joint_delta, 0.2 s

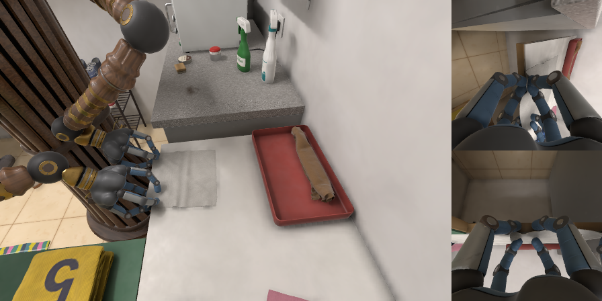R joints 92 68 -142 141 0 -49 11, 463 -208 824, 63 31 -71, 15 85 50, 39, tips 0 -29 177, 29 -1 177, 0 29 176, -28 0 176. L joints -28 86 -135 119 62 -107 47, 378 -57 832, 72 33 -61, 10 82 56, 4, tips 0 13 175, 11 -1 174, 1 -11 174, -10 2 173. Torso joints 348. Base. Camera 834 -444 1419, -26 62 -74, 94 33 -5

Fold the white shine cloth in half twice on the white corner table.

R503504499502500504500499t500501500i497501499m500499499r501500499 L500500500500500500500496t500488492i482501488m499518488r518498488 B500500500
